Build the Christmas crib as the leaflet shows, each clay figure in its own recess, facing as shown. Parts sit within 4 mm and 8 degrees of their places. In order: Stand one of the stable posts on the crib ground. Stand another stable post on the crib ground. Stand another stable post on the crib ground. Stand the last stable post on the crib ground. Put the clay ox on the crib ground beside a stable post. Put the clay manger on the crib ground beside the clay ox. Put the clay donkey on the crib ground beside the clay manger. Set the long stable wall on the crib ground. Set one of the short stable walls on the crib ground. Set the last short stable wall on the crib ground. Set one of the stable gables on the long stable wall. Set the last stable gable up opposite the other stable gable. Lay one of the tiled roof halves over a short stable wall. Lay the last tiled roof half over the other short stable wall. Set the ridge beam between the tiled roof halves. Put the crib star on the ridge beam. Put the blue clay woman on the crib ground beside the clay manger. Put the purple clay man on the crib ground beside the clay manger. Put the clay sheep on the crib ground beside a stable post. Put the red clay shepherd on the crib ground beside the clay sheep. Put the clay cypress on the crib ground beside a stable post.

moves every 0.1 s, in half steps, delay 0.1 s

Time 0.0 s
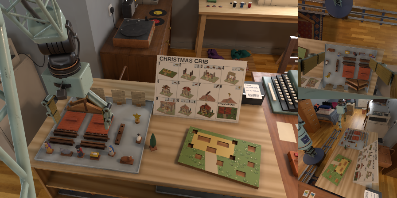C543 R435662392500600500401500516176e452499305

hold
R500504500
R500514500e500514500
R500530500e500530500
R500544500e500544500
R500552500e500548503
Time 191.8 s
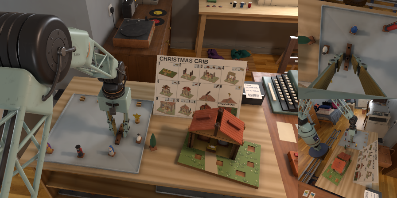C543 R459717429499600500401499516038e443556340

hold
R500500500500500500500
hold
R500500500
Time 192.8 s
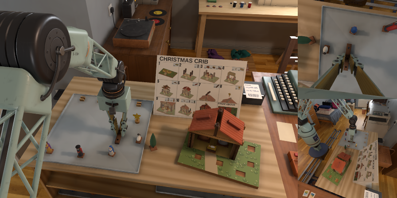C543 R459714429500600501401500516019e443554339

R500468500
R500476500
hold
hold
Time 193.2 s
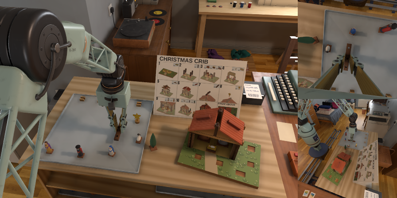C543 R459709429500600500401500516019e443552337

R500500500
hold
hold
hold
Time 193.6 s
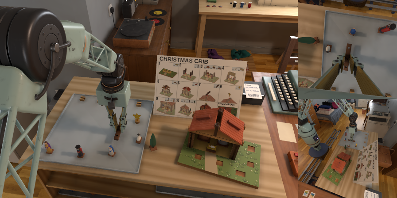C543 R459708429500600500401500516019e443552337

R504486499
R510472497
R525456494500502500500
R545452490
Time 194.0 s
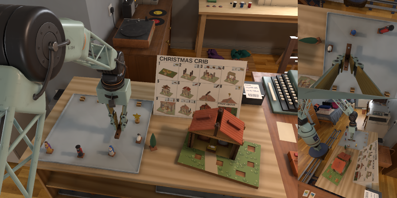C543 R461705429500600501401500516019e443551336

R567446484498504501500
R585442482500506500500
R597446478500508500500
R600450476499508498500
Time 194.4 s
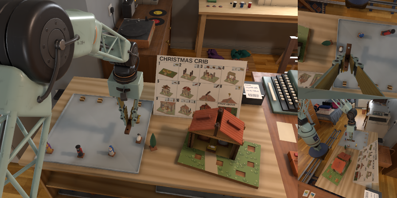C543 R475693426499600501402499519019e449546330

R603452476499508498500
R604452478498508497500
R605456479498508497500
R605458479498508497500
